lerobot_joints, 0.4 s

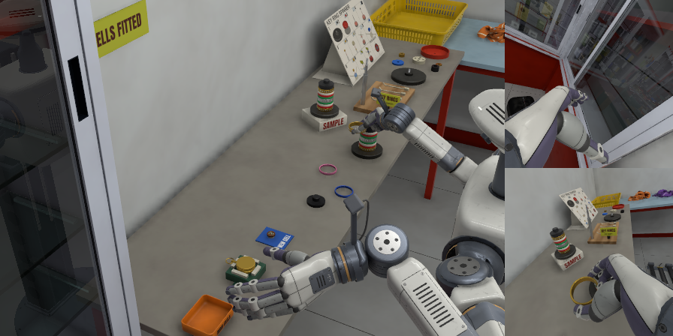R joints 11 47 13 106 10 -79 101, 568 -583 137, 74 0 -68, 1 -100 1, 38, tips 16 9 125, 15 80 125, 6 45 66, -10 42 59, -21 41 53. L joints 76 119 -38 142 -122 76 -34, 379 484 432, 95 -1 -32, -1 -100 0, 96, tips 15 12 123, 21 -106 124, 4 -106 125, -13 -107 122, -28 -104 102. Torso joints 668. Base. Camera 7 1139 1127, 41 -73 -54, -87 -49 -1
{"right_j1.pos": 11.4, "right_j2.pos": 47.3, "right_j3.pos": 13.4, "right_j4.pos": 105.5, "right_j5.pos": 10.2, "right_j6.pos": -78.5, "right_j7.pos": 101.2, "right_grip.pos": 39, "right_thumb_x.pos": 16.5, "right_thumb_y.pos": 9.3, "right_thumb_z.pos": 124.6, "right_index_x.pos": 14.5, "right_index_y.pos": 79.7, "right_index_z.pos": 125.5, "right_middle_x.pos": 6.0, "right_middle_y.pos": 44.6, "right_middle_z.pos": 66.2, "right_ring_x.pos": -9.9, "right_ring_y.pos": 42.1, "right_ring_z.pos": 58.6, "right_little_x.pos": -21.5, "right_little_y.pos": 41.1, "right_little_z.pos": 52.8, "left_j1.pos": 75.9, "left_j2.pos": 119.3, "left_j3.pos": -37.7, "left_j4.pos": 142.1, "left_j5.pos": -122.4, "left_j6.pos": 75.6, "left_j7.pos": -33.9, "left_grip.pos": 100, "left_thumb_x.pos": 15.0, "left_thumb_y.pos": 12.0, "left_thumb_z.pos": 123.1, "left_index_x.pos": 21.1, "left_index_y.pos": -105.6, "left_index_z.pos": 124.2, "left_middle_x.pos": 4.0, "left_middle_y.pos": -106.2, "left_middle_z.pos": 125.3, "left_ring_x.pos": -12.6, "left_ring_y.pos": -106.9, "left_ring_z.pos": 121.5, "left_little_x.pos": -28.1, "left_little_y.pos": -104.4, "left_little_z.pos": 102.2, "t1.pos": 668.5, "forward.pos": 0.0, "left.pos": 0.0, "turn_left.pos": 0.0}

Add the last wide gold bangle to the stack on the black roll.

{"right_j1.pos": 9.7, "right_j2.pos": 50.8, "right_j3.pos": 19.0, "right_j4.pos": 98.1, "right_j5.pos": 13.1, "right_j6.pos": -73.9, "right_j7.pos": 98.5, "right_grip.pos": 23, "right_thumb_x.pos": 16.4, "right_thumb_y.pos": 16.3, "right_thumb_z.pos": 124.5, "right_index_x.pos": 15.1, "right_index_y.pos": 73.0, "right_index_z.pos": 125.1, "right_middle_x.pos": 6.0, "right_middle_y.pos": 44.6, "right_middle_z.pos": 66.2, "right_ring_x.pos": -10.0, "right_ring_y.pos": 42.3, "right_ring_z.pos": 58.6, "right_little_x.pos": -20.9, "right_little_y.pos": 40.6, "right_little_z.pos": 53.1, "left_j1.pos": 75.8, "left_j2.pos": 119.3, "left_j3.pos": -37.7, "left_j4.pos": 142.0, "left_j5.pos": -122.4, "left_j6.pos": 75.6, "left_j7.pos": -33.9, "left_grip.pos": 100, "left_thumb_x.pos": 15.0, "left_thumb_y.pos": 12.0, "left_thumb_z.pos": 123.1, "left_index_x.pos": 21.1, "left_index_y.pos": -105.6, "left_index_z.pos": 124.2, "left_middle_x.pos": 4.0, "left_middle_y.pos": -106.2, "left_middle_z.pos": 125.3, "left_ring_x.pos": -12.6, "left_ring_y.pos": -106.9, "left_ring_z.pos": 121.5, "left_little_x.pos": -28.2, "left_little_y.pos": -104.4, "left_little_z.pos": 102.2, "t1.pos": 668.4, "forward.pos": 0.0, "left.pos": -0.2, "turn_left.pos": 0.0}
